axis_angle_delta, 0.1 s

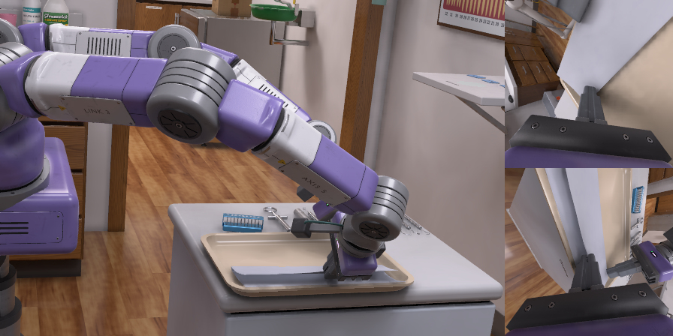R 545 -275 820, 7 70 -71, 2 71 71, 1. L 638 -191 807, 28 -61 -74, -31 67 -67, 0. Camera 39 -1381 1308, 29 92 -26, 96 -28 9

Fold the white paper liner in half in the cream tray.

right position: 0.0 0.0 0.0; gripper: 0.0
left position: -1.0 -0.1 2.1; rotation: -0.50 -0.33 -0.80 2.5; gripper: 0.0
